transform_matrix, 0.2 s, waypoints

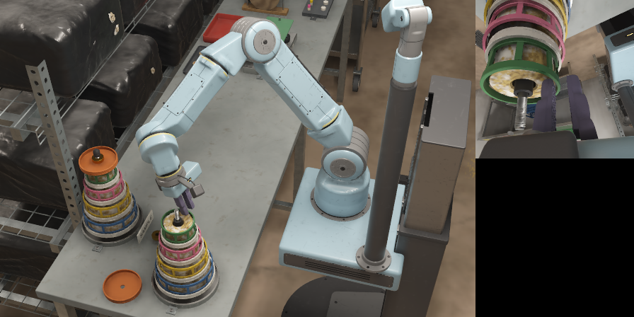R 389 310 238, -30 8 -95, -26 -96 0, 13. Base. Camera -85 1289 1382, 24 -70 -68, -95 -30 -3
matrix: 0.918 -0.264 -0.296 0.389 -0.252 -0.964 0.079 0.310 -0.307 0.002 -0.952 0.238; gripper: 0.013
base: 0.000 0.000 0.000

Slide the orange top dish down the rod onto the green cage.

matrix: 0.918 -0.264 -0.296 0.391 -0.252 -0.964 0.079 0.310 -0.307 0.002 -0.952 0.254
